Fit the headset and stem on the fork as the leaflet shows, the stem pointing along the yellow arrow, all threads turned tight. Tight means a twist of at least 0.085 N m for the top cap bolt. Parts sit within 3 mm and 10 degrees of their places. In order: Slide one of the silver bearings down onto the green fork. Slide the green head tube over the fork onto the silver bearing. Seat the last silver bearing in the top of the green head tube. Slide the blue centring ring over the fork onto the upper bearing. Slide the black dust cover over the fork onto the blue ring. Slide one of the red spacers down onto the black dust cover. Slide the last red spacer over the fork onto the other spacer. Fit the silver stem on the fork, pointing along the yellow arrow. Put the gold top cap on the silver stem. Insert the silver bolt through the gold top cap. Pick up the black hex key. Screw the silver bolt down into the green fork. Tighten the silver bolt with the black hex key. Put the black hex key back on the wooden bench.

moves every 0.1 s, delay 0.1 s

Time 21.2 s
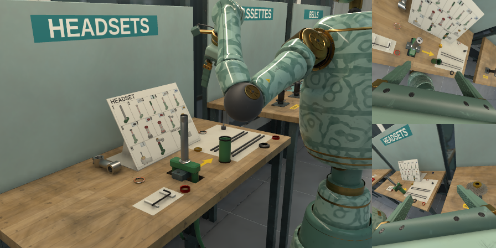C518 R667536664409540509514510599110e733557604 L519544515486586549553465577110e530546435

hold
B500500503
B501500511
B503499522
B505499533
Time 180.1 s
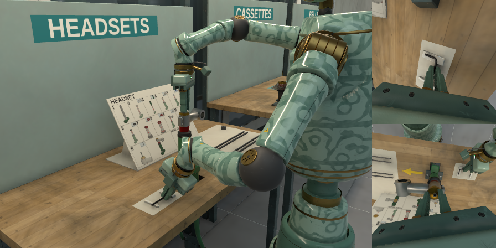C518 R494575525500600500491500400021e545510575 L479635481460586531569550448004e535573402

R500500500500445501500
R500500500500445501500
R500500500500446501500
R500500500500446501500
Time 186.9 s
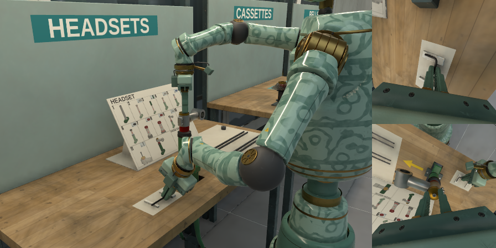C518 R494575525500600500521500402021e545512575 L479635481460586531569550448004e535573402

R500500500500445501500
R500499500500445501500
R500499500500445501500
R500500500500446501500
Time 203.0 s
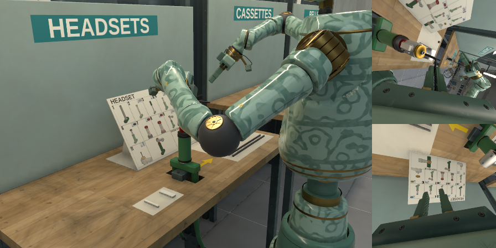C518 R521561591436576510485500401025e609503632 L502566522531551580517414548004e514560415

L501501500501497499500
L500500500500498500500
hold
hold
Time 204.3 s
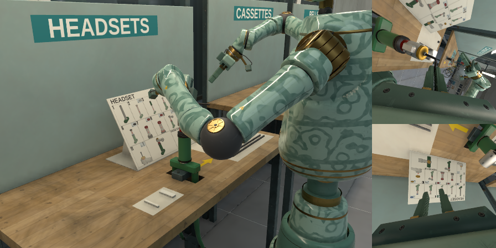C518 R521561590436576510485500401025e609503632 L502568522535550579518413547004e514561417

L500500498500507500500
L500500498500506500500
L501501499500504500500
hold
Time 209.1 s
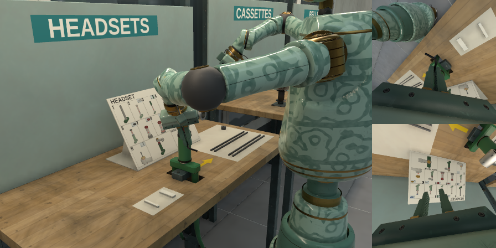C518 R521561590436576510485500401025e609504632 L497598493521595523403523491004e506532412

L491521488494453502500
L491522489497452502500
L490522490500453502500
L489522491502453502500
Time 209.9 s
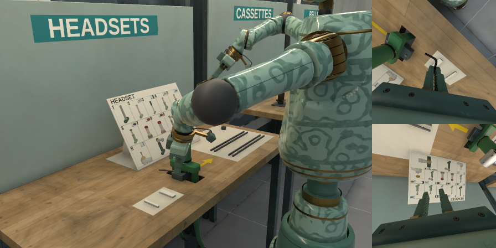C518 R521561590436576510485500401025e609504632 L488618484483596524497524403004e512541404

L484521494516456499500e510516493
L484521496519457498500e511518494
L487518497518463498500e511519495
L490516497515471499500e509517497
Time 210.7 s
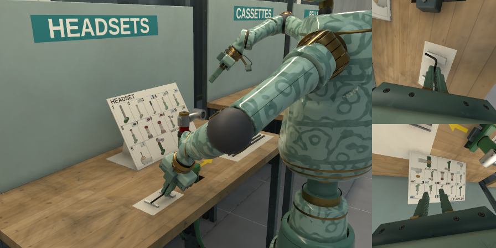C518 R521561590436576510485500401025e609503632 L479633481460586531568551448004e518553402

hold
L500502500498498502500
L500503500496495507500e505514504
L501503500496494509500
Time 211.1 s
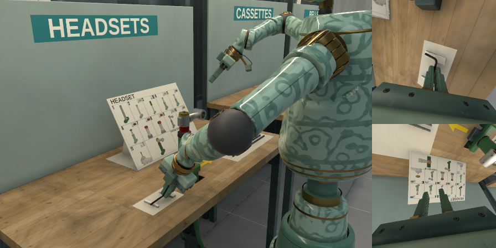C518 R521561590436576510485500401025e609503632 L479634481457586528568551448004e519555403

L500502500498497506500e508515501
L500501500500499503500
L500501499
L500502500e504505499
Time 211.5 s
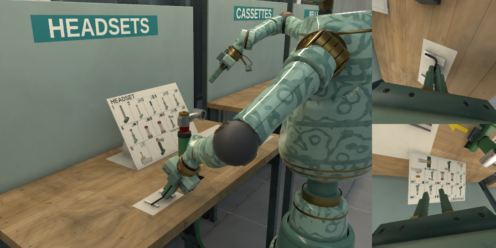C518 R521561590436576510485500401025e609503632 L479635481449583524566555449004e521560404

Le505507499
L500499500e499499500
L501499500
hold
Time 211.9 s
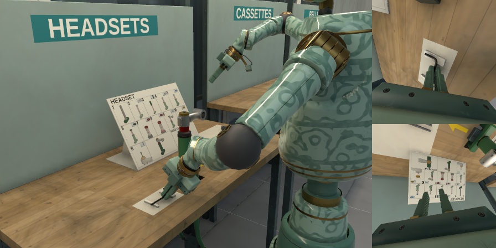C518 R521561590436576510485500401025e609504632 L478635481449583524566556449004e522560403

hold
hold
hold
L500500500500500500510
L501500500500500500509
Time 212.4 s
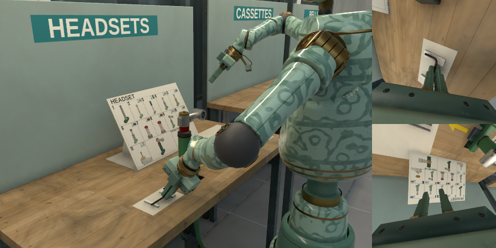C518 R521561590436576510485500401025e609504632 L479635481449583524566555449014e522560403

L501499500
L503496499
L504490497e506501493
L505479497e509501490
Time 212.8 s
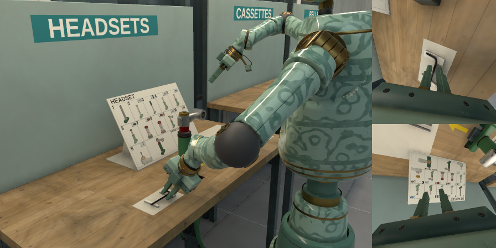C518 R521561591436576510485500401025e609504632 L480633481449583524566555449013e523560402

L505469497e508498488
L502463489e508491483
L499462479
L497465471
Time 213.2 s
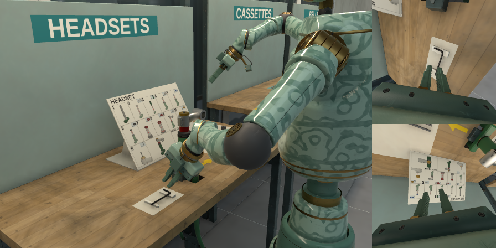C518 R521561591436576510485500401025e609503632 L481617476449583524566555449013e526555394

L497471468
L497479473
L498487482
L499493491
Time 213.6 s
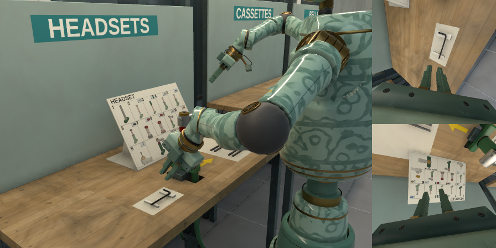C518 R521561590436576510485500401025e609503632 L480608464449583524566555449013e531544385

hold
hold
hold
hold
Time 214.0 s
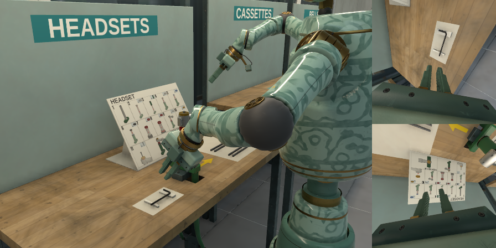C518 R521561590436576510485500401025e609503632 L480607464449583524566555449013e531543384

hold
hold
hold
hold
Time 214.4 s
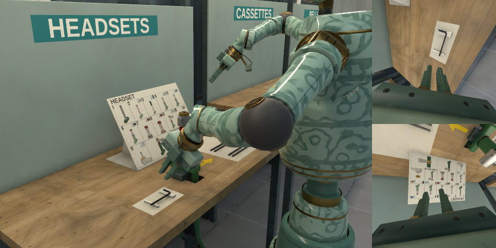C518 R521561590436576510485500401025e609503632 L480607464449583524566555449013e531543385

hold
hold
hold
hold
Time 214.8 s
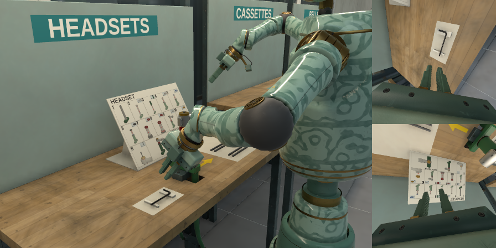C518 R521561590436576510485500401025e609503632 L480607464449583524566555449013e531543385

done
